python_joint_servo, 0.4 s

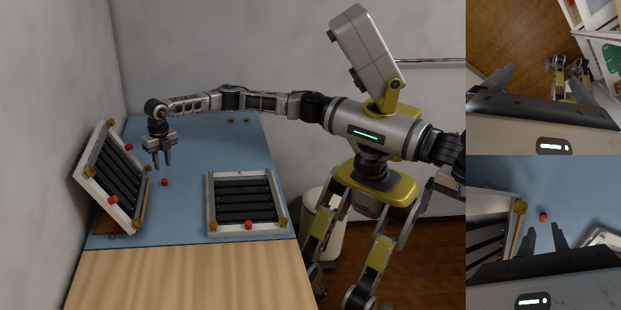R joints 87 68 -77 61 -96 98 92, 462 -547 87, 0 0 -100, -99 16 0, 32. L joints 125 75 -91 124 117 -112 50, 300 300 222, 0 0 -100, -7 -100 0, 110. Torso joints 326. Base. Camera 1129 361 818, -64 -56 -53, -66 75 0
right.servo_j([1.516, 1.179, -1.344, 1.056, -1.674, 1.712, 1.604])
right.gripper.move(0.032)
left.servo_j([2.184, 1.304, -1.582, 2.156, 2.047, -1.947, 0.877])
left.gripper.move(0.110)
torso.move(0.326)
base.move(0.000, 0.000, 0.000)

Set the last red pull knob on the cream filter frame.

right.servo_j([1.394, 1.179, -1.359, 1.056, -1.650, 1.579, 1.605])
